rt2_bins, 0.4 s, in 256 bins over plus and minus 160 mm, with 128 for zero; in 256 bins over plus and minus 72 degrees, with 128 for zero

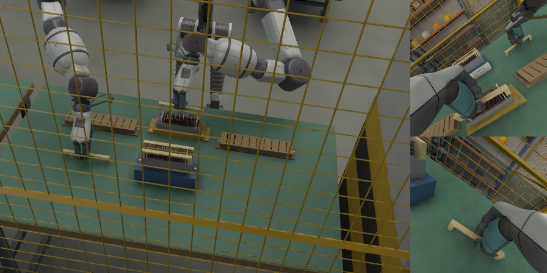R 825 -328 39, 5 0 -100, 100 2 5, 7, tips 21 42 153, 29 70 154, 7 69 154. L 576 -8 127, 5 0 -100, -100 4 -4, 7, tips 22 -44 153, 32 -71 154, 6 -72 154. Base. Camera 2002 209 1420, -70 -5 -71, -14 99 6

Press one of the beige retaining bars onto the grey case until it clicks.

0 128 128 128 128 128 128 255 128 128 128 128 128 128 128 128 128 129 129 124 127 128 130 255 128 128 128 128 128 128 128 128 128 128 128 128
